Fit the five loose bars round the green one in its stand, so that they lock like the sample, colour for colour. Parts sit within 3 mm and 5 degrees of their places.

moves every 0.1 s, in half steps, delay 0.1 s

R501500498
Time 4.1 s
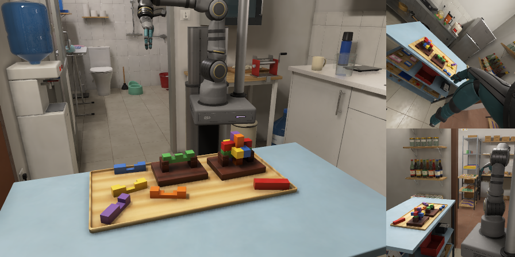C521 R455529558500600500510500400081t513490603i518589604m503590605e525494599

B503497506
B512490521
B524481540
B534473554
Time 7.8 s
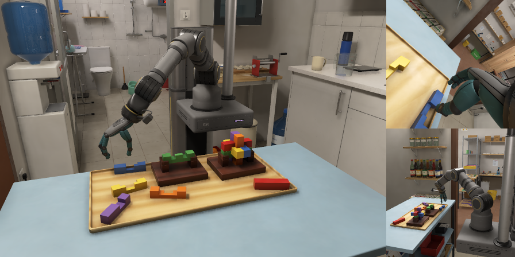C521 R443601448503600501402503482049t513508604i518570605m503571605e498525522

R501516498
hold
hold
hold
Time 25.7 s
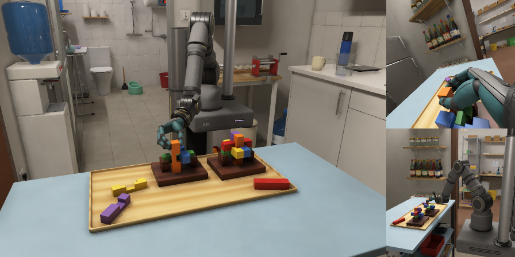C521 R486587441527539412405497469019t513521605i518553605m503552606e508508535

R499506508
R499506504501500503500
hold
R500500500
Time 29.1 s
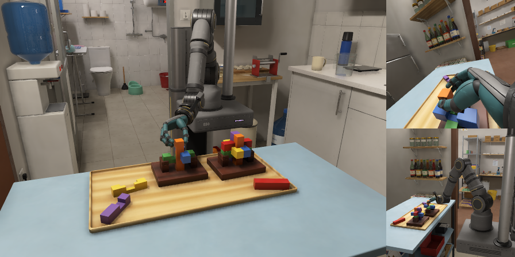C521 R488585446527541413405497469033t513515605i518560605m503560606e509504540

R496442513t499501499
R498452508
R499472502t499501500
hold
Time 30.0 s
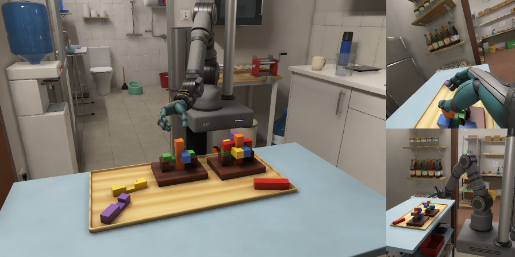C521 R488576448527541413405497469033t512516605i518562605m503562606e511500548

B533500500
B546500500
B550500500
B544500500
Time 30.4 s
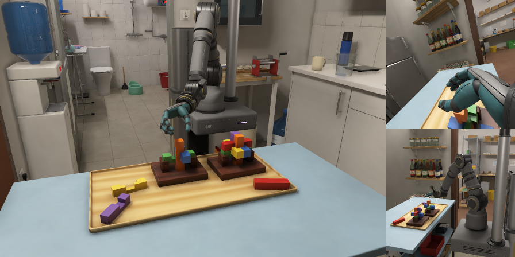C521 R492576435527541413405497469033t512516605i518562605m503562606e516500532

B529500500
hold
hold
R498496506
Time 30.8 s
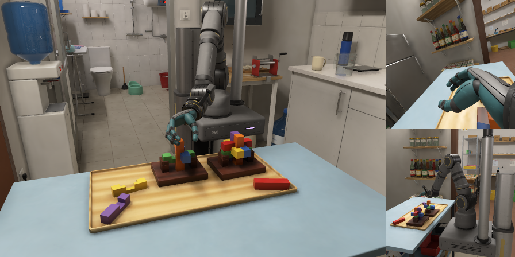C521 R495576425527541413405497469033t512516605i518562605m503562606e518500525

hold
hold
hold
hold
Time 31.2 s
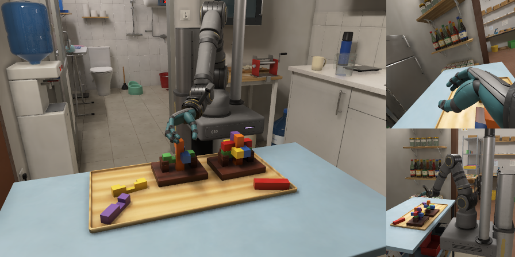C521 R495576426527541413405497469033t512516605i518562605m503562606e518500525

R486500498510500503500t500496500i500504500m500504500
R471502493521498507500t500492500i500509500m500508500
R444506486541498511500
R420514482556496516500
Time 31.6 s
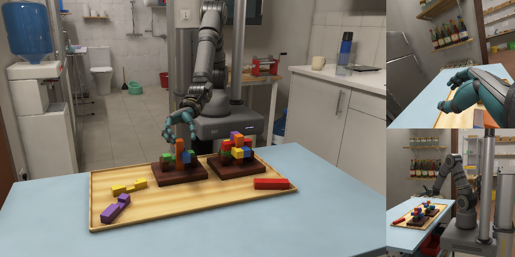C521 R492576426527547416405497468043t512512605i518567605m503567606e518500526

R398524477571494521500
R385534473581492524500
R380544469586490528500
R381550466587490530500
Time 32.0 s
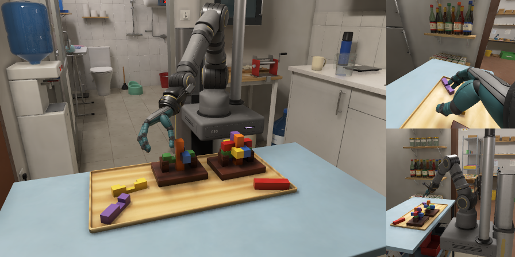C521 R475582423522578441406500465049t512509605i518571605m503570606e518502521

R387560467584490533500
R394570472578492532500
R414580480563494527500
R435582485546496519500
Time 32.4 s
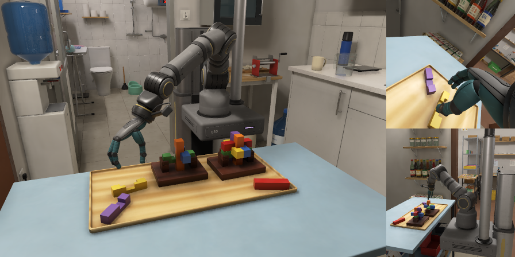C521 R457592419509598484409502459049t512509605i518571605m503570606e522519501

R461572491528498511500
R480556496513498506500
R492532498
hold
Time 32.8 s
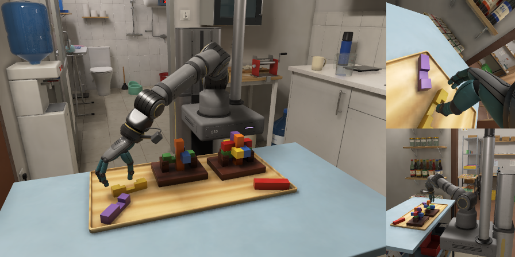C521 R450604418502600501409502458049t512509605i518571605m503570606e517534492

hold
R500500500500500500500
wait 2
R502508501
R504518501
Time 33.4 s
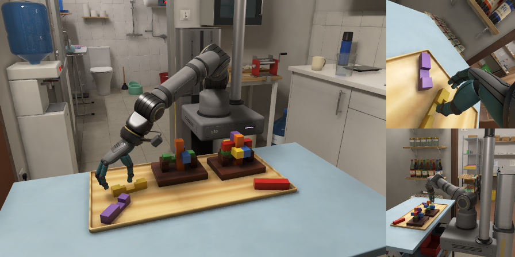C521 R450605418502600501409502458049t512509605i518571605m503570606e517535492

R504526501
R502526501
R500518500
hold
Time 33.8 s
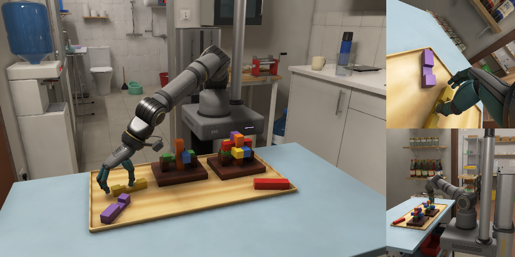C521 R450609419502600501409502458049t512509605i518571605m503570606e517537491

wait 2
Rt500504500i500497500m500497500
Rt500506500i500494500m500495500
Rm500494499
Rt500505500i500495500m500494499
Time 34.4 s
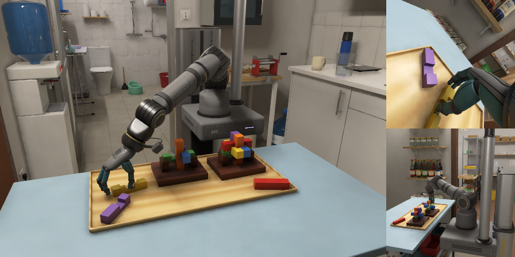C521 R450609418502600501409502458044t512511605i518568605m503568606e517537491

Rt500504500i500495500m500494500
Rt500504500i500495500
Rt500504500i500495500m500498500
Rt500499500i500495500m500501500
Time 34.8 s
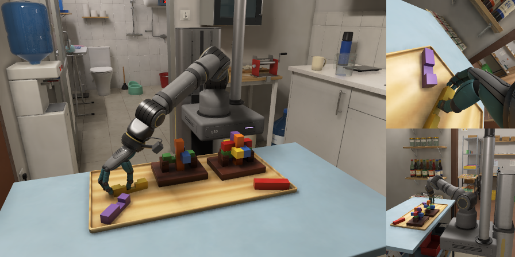C521 R450609419502600501409502458034t512515605i518562605m503562606e517537491

Rt500503499i499499500m500498499
Rt501508498i499497499m500496499
Rt501514498i499495499m500495499
Rt501514498i500493499
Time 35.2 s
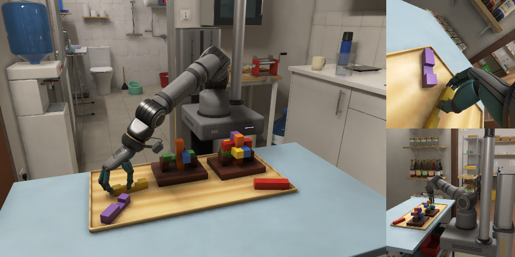C521 R450609418502600501409502458032t513516604i517561605m503561605e517537491

Rm501495499
Ri500492498
R500498500m501494498
R501484503500502500500
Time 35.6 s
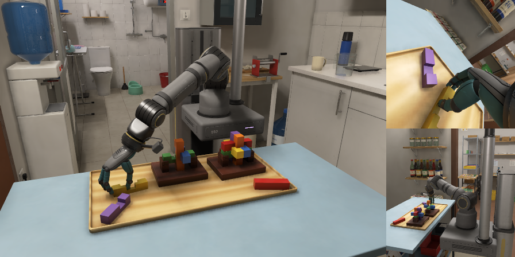C521 R450609419502600501409502458031t513517605i518561605m504561605e517537491

R504466506500506500500
R514448515500524500500
R524440529500546500500
R539438542500570500500
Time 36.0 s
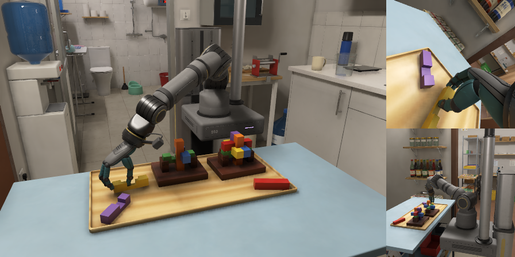C521 R451604420502600501407502464031t513517605i518560605m504561605e520535492

R547440551500586500500
R550444558502594501500
R552446559502598501500
R554448562502598501500
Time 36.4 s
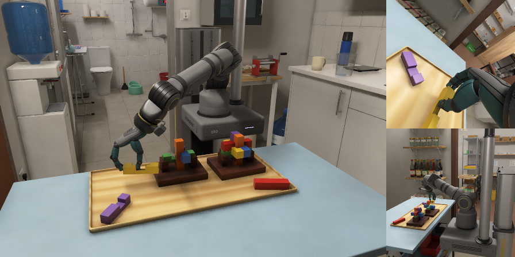C521 R457596427502600499400502503031t513517605i518560605m504561605e527534492

R554448562502598501500
R554448562502598501500
R554450562503598499500
R552450559503598499500
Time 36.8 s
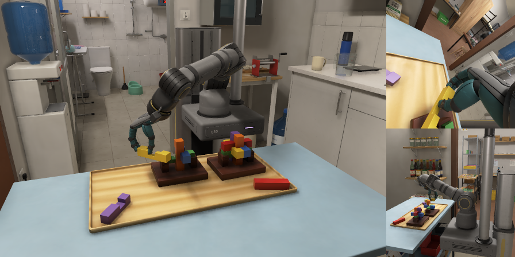C521 R466587436502600498416502554031t513517605i518560605m504561605e529535492

R550456558503594499500
R542474552503582499500
R536500543503568499500
R531530533503550499500
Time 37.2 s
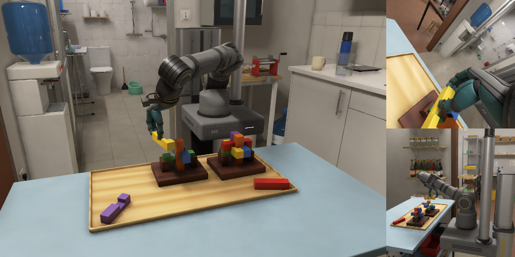C521 R474580446501600498454502589031t513517605i518560605m504561605e527534493

R529552526503534499500
R527556519
R525546514
R516528509500502500500
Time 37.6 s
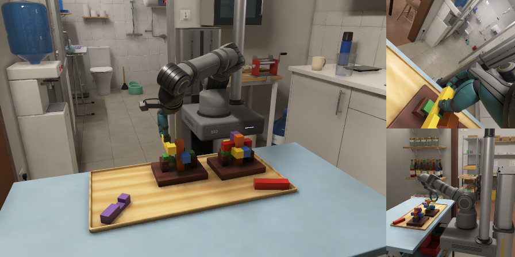C521 R480587451501600499477502597031t513517605i518560605m504561605e530535492

hold
hold
hold
hold
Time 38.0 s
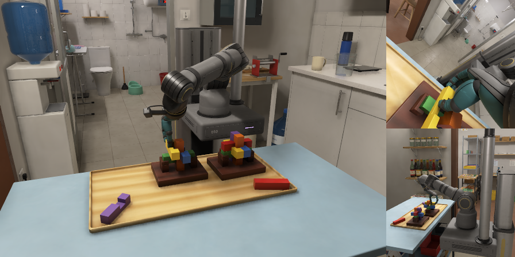C521 R481590452501600499477502597031t513517605i518560605m504561605e532535493

hold
R501500503498498499500
R503502503498496499500
R504504506497494501500t500513497i500493499m499495499
R504504508497494501500
R504504508497494501500
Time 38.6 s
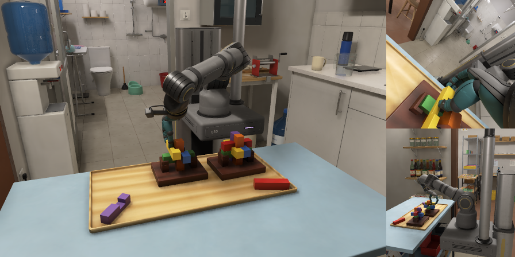C521 R482591452501600498475503597031t513517605i518560605m503561605e533534493

R503504505
R501506504497496501500
R501508503
R501510503
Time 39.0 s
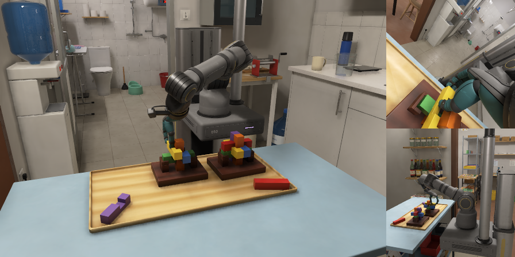C521 R482592453500600496473504596031t512517605i518560605m503561605e535533494

R502512501
R500512500
R500512500
R499512502
